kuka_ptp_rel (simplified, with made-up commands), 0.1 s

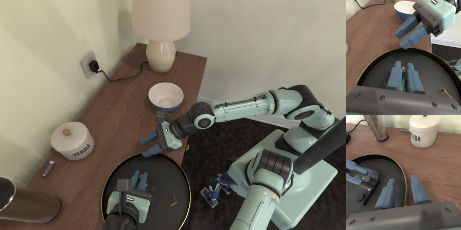R joints -78 66 -22 54 20 26 162, 242 506 95, 26 75 -61, 95 -33 0, 35. L joints 113 73 133 70 138 -103 -72, 162 571 104, 60 -56 -57, -72 -69 -9, 14. Torso joints 301. Camera 6 601 626, 46 -38 -80, -56 -82 7

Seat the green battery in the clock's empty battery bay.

R: PTP_REL {A1 0.04, A2 0.02, A3 0.01, A4 -0.05, A5 0.02, A6 0.04, A7 -0.03}
L: GRIP(8.0)
